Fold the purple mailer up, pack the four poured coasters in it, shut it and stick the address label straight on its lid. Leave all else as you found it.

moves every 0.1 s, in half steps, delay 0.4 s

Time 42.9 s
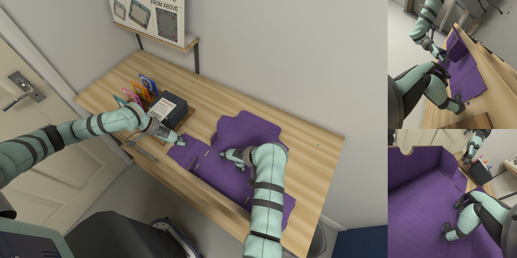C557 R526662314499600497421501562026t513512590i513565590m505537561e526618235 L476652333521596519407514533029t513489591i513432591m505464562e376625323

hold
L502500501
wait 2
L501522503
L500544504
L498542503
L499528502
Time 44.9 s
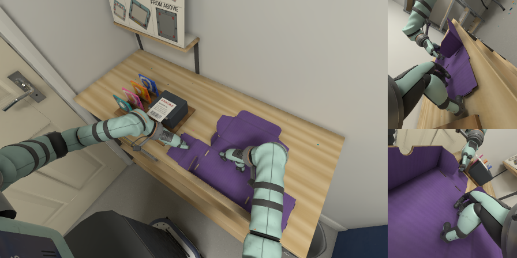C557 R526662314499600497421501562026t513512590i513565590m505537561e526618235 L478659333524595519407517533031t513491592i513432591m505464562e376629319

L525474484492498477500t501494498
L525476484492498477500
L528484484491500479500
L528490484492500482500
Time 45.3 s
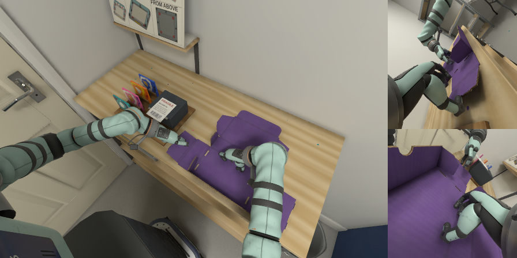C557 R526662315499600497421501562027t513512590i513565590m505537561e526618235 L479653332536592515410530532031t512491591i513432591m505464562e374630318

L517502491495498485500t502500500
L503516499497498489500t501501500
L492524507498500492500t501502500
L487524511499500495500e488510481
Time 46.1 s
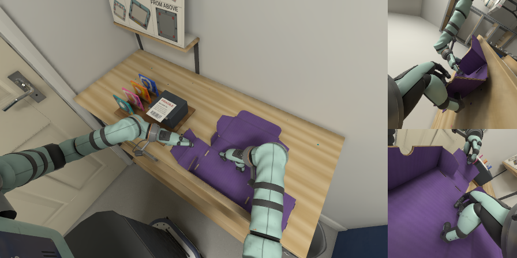C557 R526662314499600497421501562026t513512590i513566590m505537561e526618235 L485650328557581508420554528026t513486590i513432591m505464562e374635310

L536480477499496497500
L539468476500494500500
L540460474501492503500
L546460471501492503500
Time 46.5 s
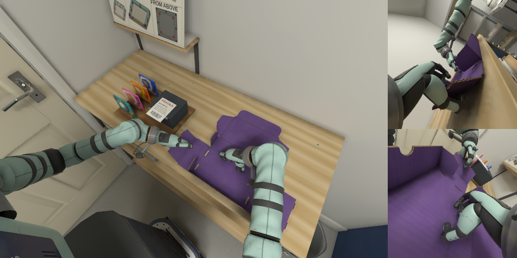C557 R526662314499600497421501562026t513512590i513566590m505537561e526618235 L485654328560579508422557526028t513489590i513432591m505464562e374638307

L555470469501492507500
L554482471503490511500t503499500e566520473
L536492481502492508500
L517496494500496504500t504500500
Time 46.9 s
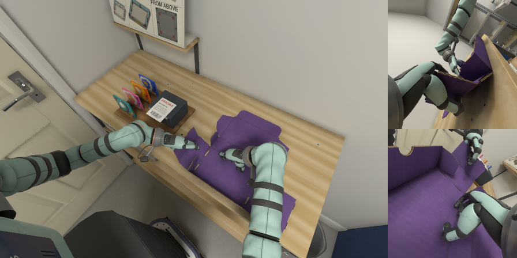C557 R526662314499600497421501562027t513512590i513565590m505537561e526618235 L492647323560580510421557523030t511490591i513432591m505463562e380640306

L506498501501498503500m500501500
L497494505501500505500
L481472517502502513500
L464448528503504518500
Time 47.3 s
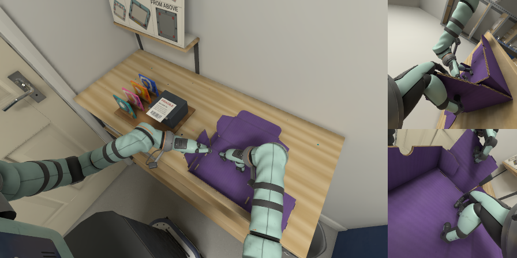C557 R526662314499600498421501562027t512512590i513566590m505537561e526618235 L501642317554583515416551519029t511489590i513432591m505463562e392643302

L457438531505504524500
L460442530505500524500
L476464518503498515500
Lt499500500
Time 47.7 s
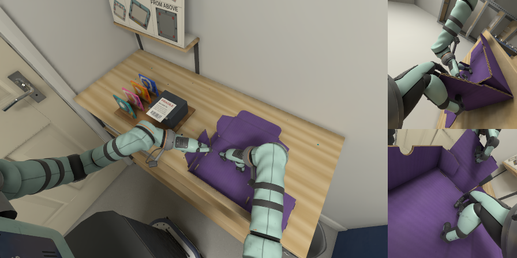C557 R526662314499600497421501562027t513512590i513566590m505537561e526618235 L499640319549586516413546520030t514490591i513432591m505463563e393641306

L499496502t498500500
hold
hold
hold
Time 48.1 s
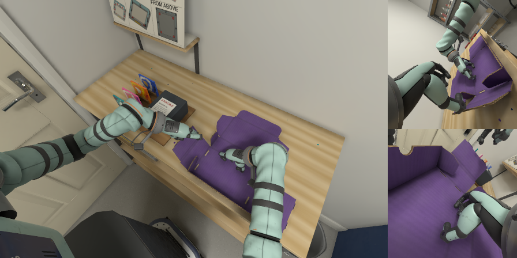C557 R526662314499600497421501562027t513512590i513566590m505537561e526618235 L491629325536591519408532522029t515489590i513432591m505464562e391632319

R500476500t501507500i501496500 L533506470505494512500e550504494
R505438499t501514498i501490498m500500498 L565516443508488523500e596504488
R533424494505500499500t502520495i503483494m500500497 L575522432509486524500e606500480
R563434486510498494500t502518494i503484494 L573530433510488522500e597498470
R582450482514494492500t500494502i500501503m500500503 L569540440507490520500
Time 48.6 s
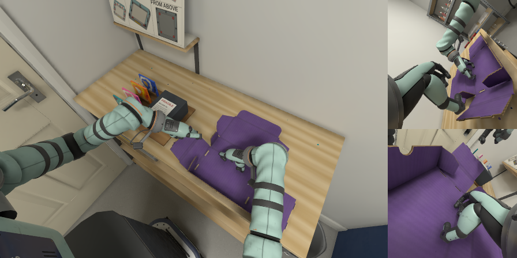C557 R526662314499600497421501562027t513512590i513566590m505537561e526618235 L491629325536592519408531522029t513489590i513432591m505464562e391632319

R588466483513492489500t500492504i499506505 L564552452504490516500
R585484489512494491500t499494503i499501503m500500502 L557562461504492514500e556484486
R574502492509496492500t500496501i499502501m500500501 L547568469503494511500e543474506
R545526498506498494500t500499501i499501501 L528574484501496505500e519482511
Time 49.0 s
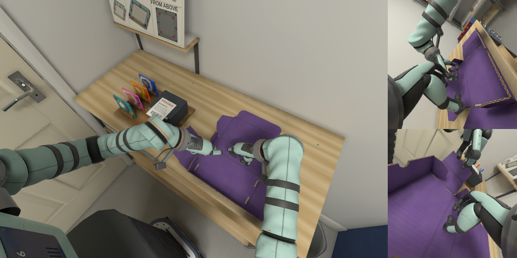C557 R533649314500600501421500561002t515530587i516551586m505537558e531614233 L506635312517595527402513515029t513489590i513432591m505464562e413632315

R516544504t500498501 L507574495
R501530503 L498556499
hold
R495498497501500498500 L497502498500502500500
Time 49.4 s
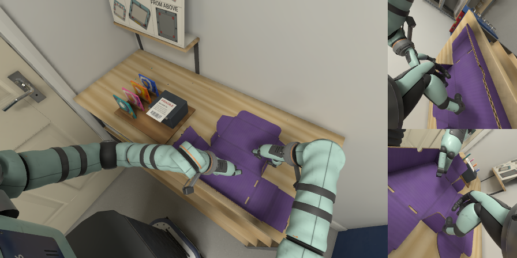C557 R553645312507599510418500557009t514524590i515554590m505536561e536607233 L519649303504595531400501508029t513489590i513432591m505464562e427629311

hold
hold
L497512501
L497524501499500502500
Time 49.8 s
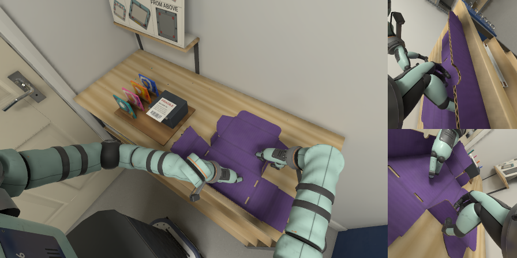C557 R555652312507599511418500557012t514522591i514556592m505536562e535607234 L520661303503595531400501508029t513489590i513432591m505464562e426630310

Rm500500501 L497524501
L499524502
R503502502 Li500501502
Rm500501501 Lt502502501
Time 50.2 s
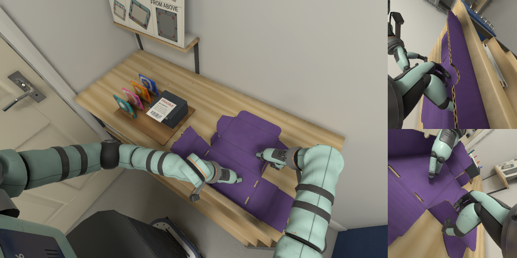C557 R555652312508599512418500557012t514522591i514556592m505536562e535607234 L520661303503595531400501508029t513489590i513432591m505464562e426630311

hold
Li500501503
L498524503
Rt500504500i500496500 Lt503502501
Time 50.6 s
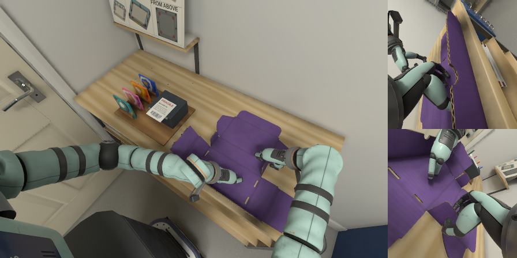C557 R554651312508599512418500557012t514522591i514556592m505536562e535607235 L520661302503595531400500508028t512488590i513432590m505464562e426629310

Rt501505500i501495500m500499500
Ri501495500
Rt500503500i500495500
Ri501495500
Ri501495500m500500501 Li500499503
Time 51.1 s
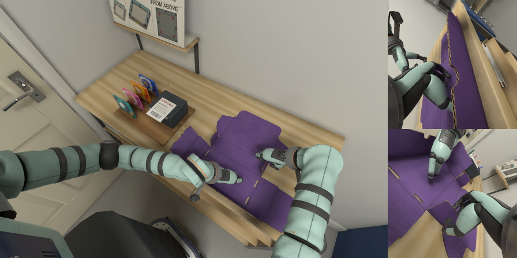C557 R555652312508599512418500557010t514523591i514555592m505537562e535606235 L520661302503595531400500508029t512489591i513433591m505464562e426629310

Rt500502500i501495500 Lt503501500
Rt500503500i500495500
Rt500504500i500495500 Lt504501500
Rt500504500i500500499
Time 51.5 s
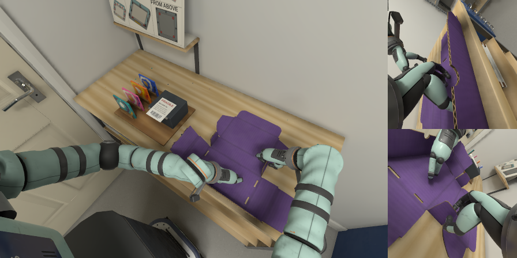C557 R555652312508599512418500557003t515527591i515549592m505536562e535606235 L520661302503595531400500508029t512489591i513433591m505464562e426629310

Rt500505499i500501499
R504500498t500500499i500499499
R505498496t501507495i502491495m500500499 Li500498503
R501494489t502513491i503484490m500500497 Lt505501500
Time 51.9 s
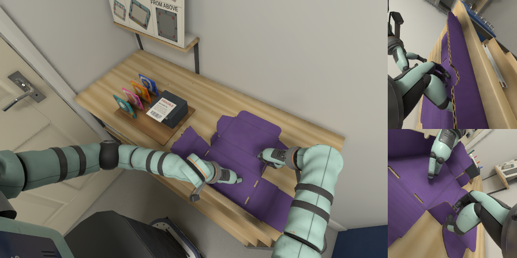C557 R555652312508599512418500557000t515530591i516544592m505536562e535606235 L520661302503595531400501509029t512489590i513433591m505464562e426629310

R497490485503500499500t503517489i504483487
R492488482504500498500t503516490i504484488m500500497
R489490480t503517489i504483487m500500497 Li499497503
R486492480503500499500
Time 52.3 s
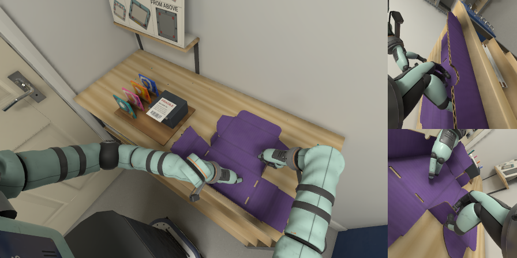C557 R555651311508599511418500557000t515532590i516544591m506536561e535607235 L520661302503595531400501509029t512489590i513433591m505464562e426629310

R484494479t503518488m500500497
R482498478503502499500
R481502480503504499500 Lt506501500
R480506482501504498500t504518488i504482485m500500498 Li499497504
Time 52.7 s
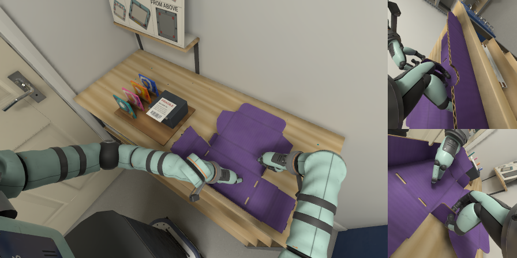C557 R553649308510599514418500557000t514532590i516543592m506536558e537611228 L520661302503595531400501509029t512489590i513433591m505464562e426629310

R479508484501506498500 Li499496504
R481510485503508499500
R480514486503508499500
R481516489501508498500m500501499
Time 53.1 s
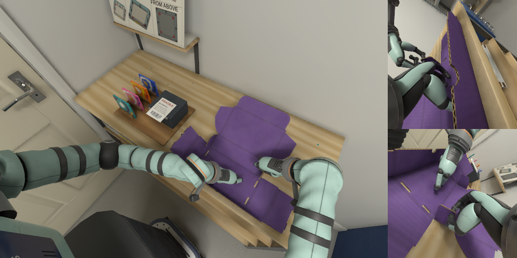C557 R550648304512598516419500559000t513532590i516544592m506536555e537617221 L520661302504595531400501509029t512489590i513433591m505464562e426629311

R483518490501508498500 Lt507501500
R484520491502510501500
R485520494502512501500 Li499495504
R486522497501512498500t504517490
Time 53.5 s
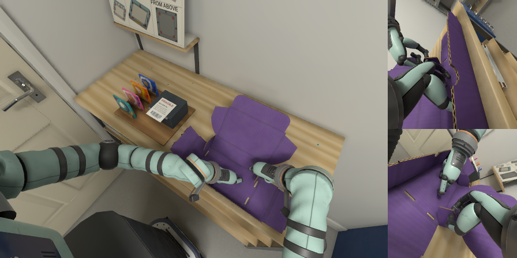C557 R546649300515598517423500564000t513532590i516544592m506536554e536622215 L520661302504595531400501509029t512489590i513433591m505464562e426629311

R489522499501510498500
R495522501
R498520503 L497514505t507501500
R501516505 L491482508500498500500t507501500
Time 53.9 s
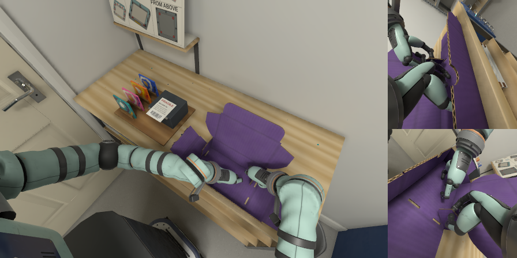C557 R543652298517597517430500571000t514532589i516544593m506537553e534626210 L520661302504595531400501509029t512489590i513433591m505464562e426629311

L479446516499498497500t504501500i500494502
L462420522498502492500t497497500i501503498
L444418526498504487500t495492499i502510496m500500498
L436422528496504486500t494500500i500503497m500499500
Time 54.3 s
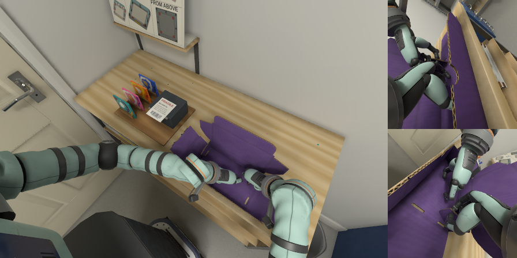C557 R541655297519597517432500573000t516532589i516544592m506537553e532629208 L520660302504595531400501509030t517489591i512430593m505464562e426629311

L430430534495504485500t497499500i500501500m500499500
L422448543493506484500t498504500i499498500m500500501
L416464551491506483500
L414478554491506483500
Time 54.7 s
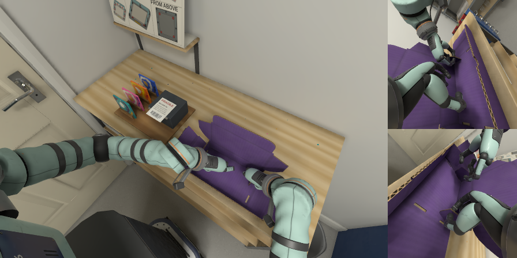C557 R542655298518597517432500573000t516532590i516543591m506537553e532629208 L511644307512595529401509511025t515485590i514434592m505464562e418629316

L413486556490508485500t500501500
L412488558488508484500
L423490550490508485500
L459494527
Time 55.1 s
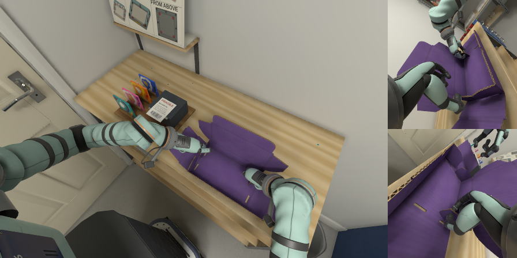C557 R542655298518597517432500573000t516532590i516543591m506537553e532629208 L494634317525594523403522514028t513488590i513433592m505463562e398627324

L489498507499500497500
L501500498
hold
hold
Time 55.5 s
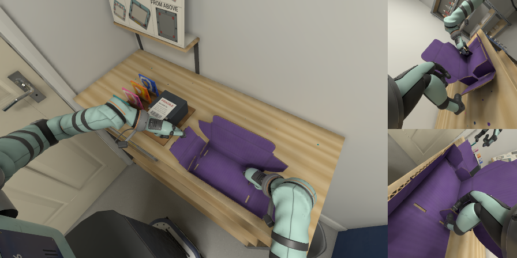C557 R542655298518597517432500573000t516532590i516543591m506537553e532629208 L477632328536592514408534518029t513489590i513433592m505463562e372621326

hold
Le507512492
Le517536475
Le526552462
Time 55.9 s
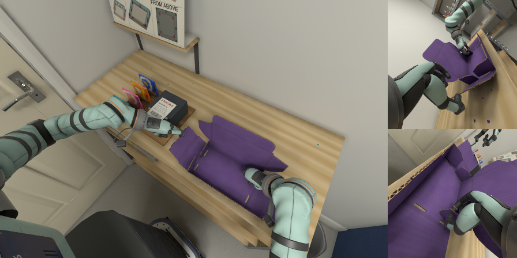C557 R542655298518597517432500573000t516532590i516543591m506537553e532629208 L477632328537592514408535517029t513489590i513433592m505463562e370620325

Le532554456
L501498498e536552454
Le526534466
hold
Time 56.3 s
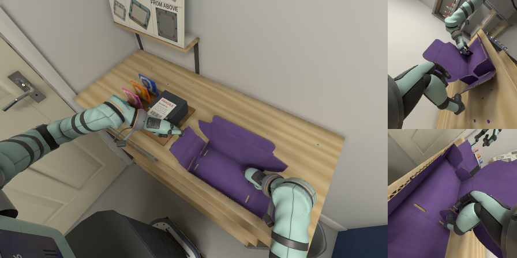C557 R542655298518597517432500573000t516532590i516543591m506537553e532629208 L477632328537592514408535517029t513489590i513433592m505463562e373627320

hold
hold
Lt501501503i500498504m500500503
Lt502506509i501491510m499497517
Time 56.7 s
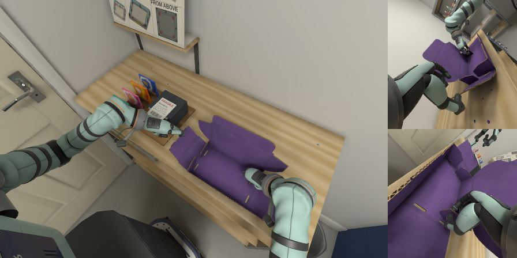C557 R542655298518597517432500573000t516532590i516543591m506537553e532629208 L477632328537592514408535517029t513489590i513433592m505463562e377634314

Lt500513513i502484513m498479536
Lt500519510i503482508m498459539
Lt499516504i504490503m499451526
Lt500509501i503496500m500468509
Lt499504499i502498500m500481500
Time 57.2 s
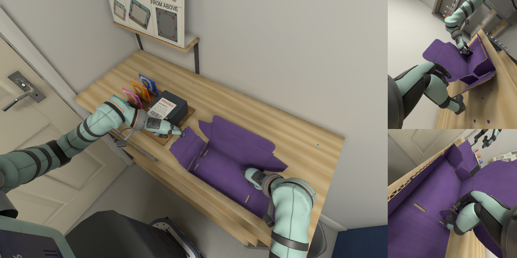C557 R542655298518597517432500573000t516532590i516543591m506537553e532629208 L477632328537592514408534517035t514492596i513426599m505463572e378634313

hold
hold
L465510505499490497500t500496501i500505501m500502500
L435524509499482493500t500490501i500510501m500509500e433520439
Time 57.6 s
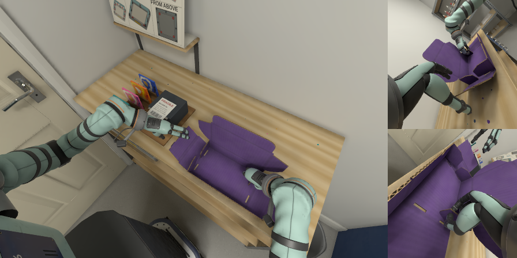C557 R542655298518597517432500573000t516532590i516543591m506537553e532629208 L477632328537592514408534517081t513510603i517412604m503417606e378634313

L436538507500482488500t500487501i500512501m500512500e436528418
L453552505500486484500t500489501i500509500m500512500e450526409
L478562502499494481500t500491501i500509499m500512500e471524417
L505566496498498478500i500503499m500505500
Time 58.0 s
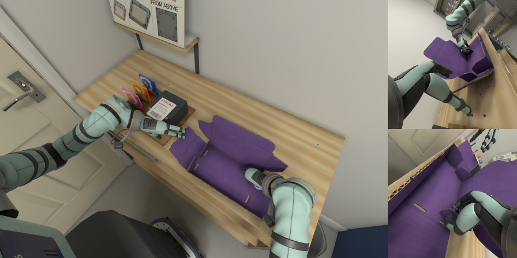C557 R542655298518597517432500573000t516532590i516543591m506537553e532629208 L472634329538591516408536512081t513509603i517414605m503412605e374635311

L536544481497500473500t500498498i501503500m500505500
L560516467499504469500t500504499i501501500m500501500
L563500469499510469500t500495500i500509500m500505499e538518485
L557496477498514471500t501482499i499516499m500508499
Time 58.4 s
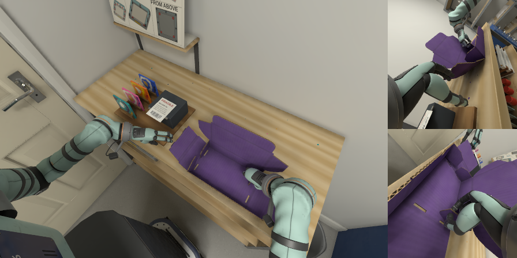C557 R542655298518597517432500573000t516532590i516543591m506537553e532629208 L464646330548586518413548505056t513495606i517427605m503427605e363640293

L555496481497518473500t502468495i499522496m500512498
L557494482495520472500t500501499i500495500m500498500
L549484487496520479500t499511500m500493501
L543474490497520489500m500489502
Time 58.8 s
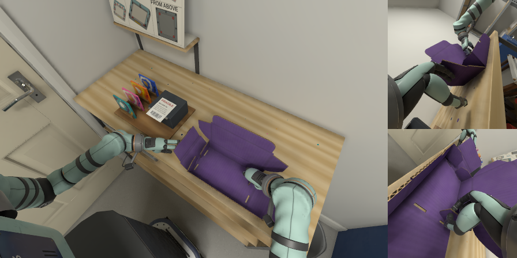C557 R542655298518597517432500573000t516532590i516543591m506537553e532629209 L477650324567573514426567508050t513494605i518432605m503431605e369645284

L541472489499518495500i501490501m500496501
L540476486500516500500i501491500
L537488487503514506500i501491500
L531500490506514513500i501493500m500501500
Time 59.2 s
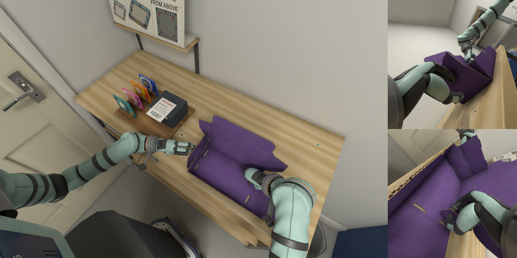C557 R542655298518597517432500573000t516532590i516543591m506537553e532629208 L489648321580560501441579515040t513486604i517437605m503432605e377646288

L525506493510514522500
L520508498513512530500
L515508502514510531500i501501501e518468557
L512508502516512532500i500504500e523468552
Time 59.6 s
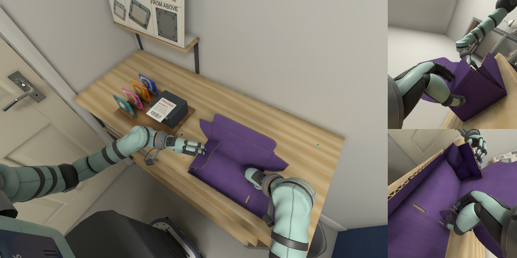C557 R542655298518597517432500573000t516532590i516543591m506537553e532629208 L497644318579561492442578523050t512491604i517428605m503429606e385645296

L512508502516512532500i500505500
L511506501515510530500t500495500i499502500m500502500
L506502501510506519500t501492500i499502500
Lt501500500m500501500
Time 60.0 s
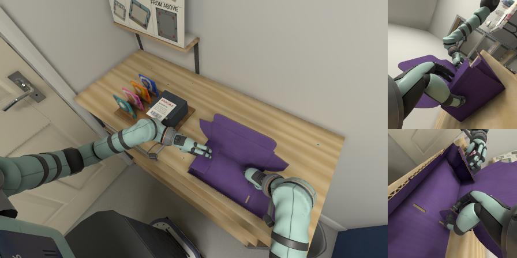C557 R542655298518597517432500573000t516532590i516543591m506537553e532629208 L500646318563577492430562536051t512491604i518426606m503430605e389639309

Lt500502500i500503500
Lt500503500
L501500498502502501500t500495500i500504500m501502499
L504502500509504512500t500492500i500505500
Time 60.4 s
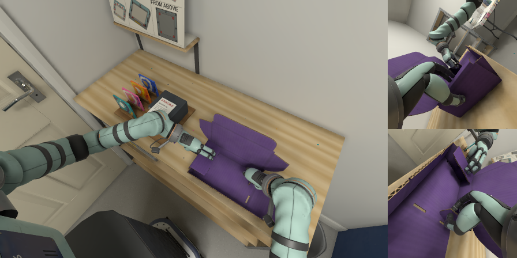C557 R542655298518597517432500573000t516532590i516543591m506537553e532629208 L502648319548588496423545545047t513489604i518428605m503430605e394633318

L506506501516508525500i500504500m500502500
L506506501519506531500t500493499i500504500m500502500
L505504499521502532500t500493499i500504500m500502500
L505506496519500531500i500504500m500503500
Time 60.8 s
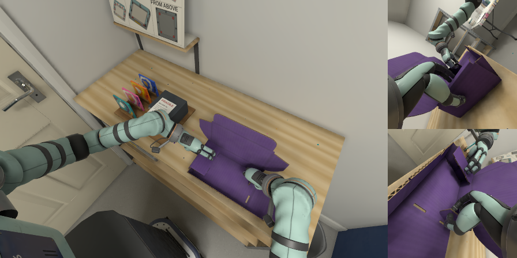C557 R542655298518597517432500573000t516532590i516543591m506537553e532629208 L502648318547588496423543547047t513490604i518430605m503431605e394632318

L502506497520500530500t499494500i500504500
L500510500520500530500t500494499
L499516502518500529500
L495522504518500529500t500494499
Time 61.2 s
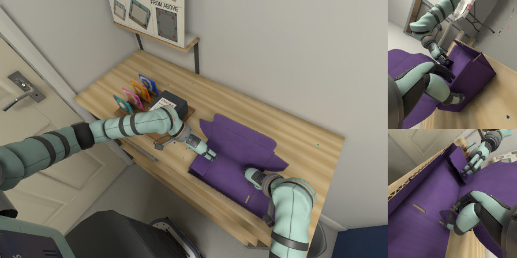C557 R542655298518597517432500573000t516532590i516543591m506537553e532629208 L502650319525596508417517553041t513486604i518432605m504433605e401625325

L494528506516500528500
L491532508514500524500
L488536509511500520500t500492499i501506500m501503502
L486542513508500518500t500490499
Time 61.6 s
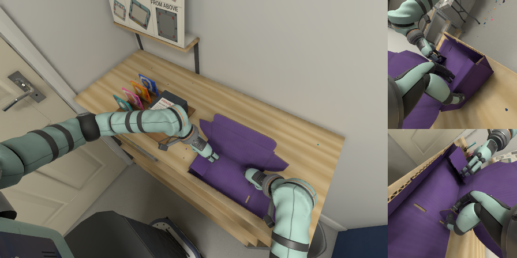C557 R542655298518597517432500573000t516532590i516543591m506537553e532629209 L502649319505597523416492554041t513486604i517431605m503433603e411617330

L483546513506500517500t500489498i501507500
L480550514t500487498i501508500m501503503
R499500506 L499500506500500500500
L499500506t501485497i501509500m502504503
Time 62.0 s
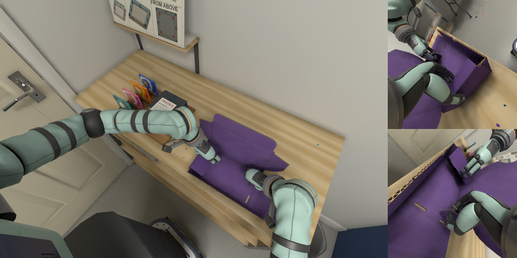C557 R542655298518597517432500573000t516532590i516543592m506537553e532629209 L503649318497596528417482553042t513487605i516432604m502434602e415614331

Lt500484497i501510500
Lt501483497i500511499m501505500
Rt502518488i504483486
Lt501481496i500513498m501506500
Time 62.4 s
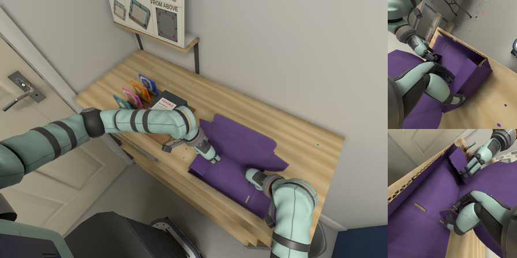C557 R542655298518597517432500573000t516532590i516543592m506537553e532629209 L503649319499596528417484554042t513487605i517432605m503434604e415614331

hold
L496502500t500483497i500511499m500505500
L497480498496494502500t500493499i500504500m500502500
L498452496492486502500t500501500i500499500m500499500
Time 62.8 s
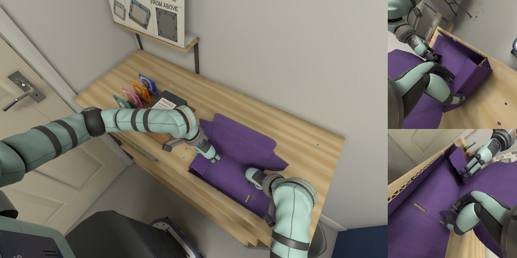C557 R542655298518597517432500573000t516532590i516543592m506537553e532628209 L503649319498596528417482553041t514487605i517432605m503434604e415613331

L494444494487478499500t500502500i500499500m500499500
L490448494484472496500t500502500i499500500m500498500
R498500499 L483456497483470493500t500503500i500499500m500497500
L480464498484470491500t500509500i500493500m500491501
L478472499484468491500t500514500i500487500m500486501
